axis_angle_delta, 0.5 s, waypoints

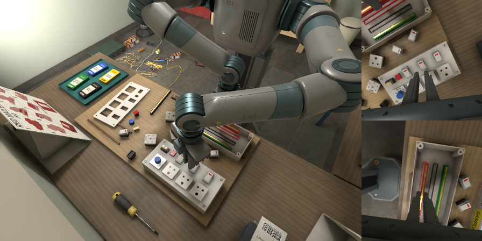R 458 132 74, 0 -1 -100, 100 -1 0, 8. L 710 154 127, 0 -1 -100, 35 94 -1, 14. Base. Camera 950 320 727, -48 -39 -79, -60 80 -3

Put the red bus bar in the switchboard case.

right position: -0.3 0.4 -2.7; rotation: 1.00 -0.02 -0.07 0.4; gripper: 0.0
left position: 0.1 -0.1 0.0; rotation: 0.99 0.05 -0.09 0.1
base: 0.0 0.0 0.0
